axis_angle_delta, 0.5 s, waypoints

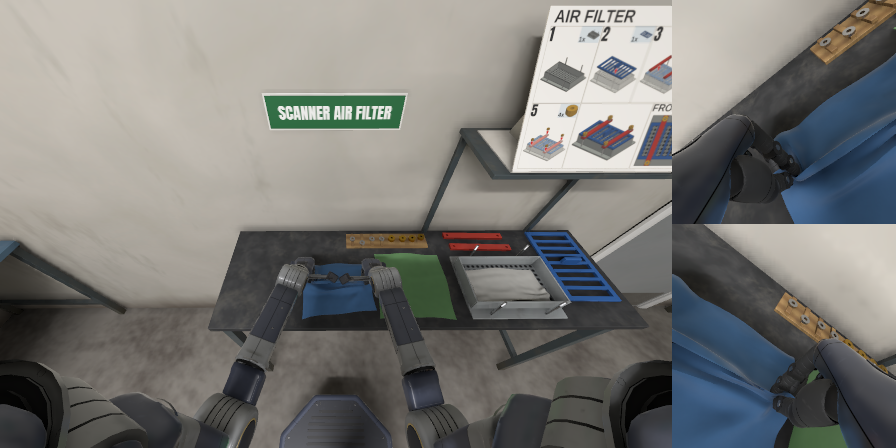R 508 -103 35, -1 4 -100, 100 0 -1, 3, tips 13 43 124, 22 54 127, 4 68 124, -13 55 122, -27 57 109. L 514 90 35, 0 -3 -100, -100 0 0, 0, tips 11 -43 124, 24 -49 125, 4 -64 124, -13 -52 122, -27 -54 109. Base. Head 0 49. Camera 111 0 789, 66 0 -75, 0 -100 0

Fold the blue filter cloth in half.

right position: 0.1 -0.1 1.9; rotation: 0.17 0.83 -0.52 0.1; gripper: 0.0; thumb: 0.4 1.6 -0.7; index: -0.2 -1.4 -0.6; middle: 0.0 0.0 0.0; ring: 0.0 0.0 0.0; little: 0.0 0.0 0.0
left position: 0.0 0.0 1.9; thumb: 0.6 -1.6 -0.6; index: -0.3 1.1 -0.5; middle: 0.0 0.0 0.0; ring: 0.0 0.0 0.0; little: 0.0 0.0 0.0
base: 0.0 0.0 0.0
